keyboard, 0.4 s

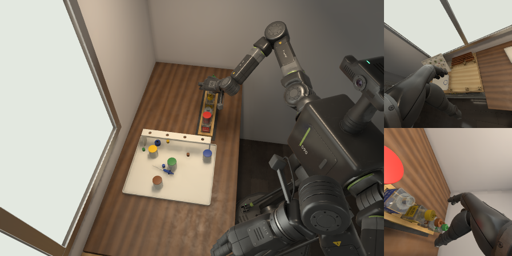R 103 975 1021, 15 78 60, -95 -6 32, 96, tips 15 -12 123, 24 106 124, 6 106 126, -10 40 66, -21 39 60. L 105 594 140, 0 100 0, 96 0 28, 96, tips 15 12 123, 21 -106 124, 4 -106 125, -13 -107 122, -28 -104 102. Base. Camera 1154, 0 79 61, 100 0 0

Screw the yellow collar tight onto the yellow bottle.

R> a4 r18 w3 k5 q1 j1 x29 thumb 0 21 1 index 0 -18 1 middle 0 -19 -1
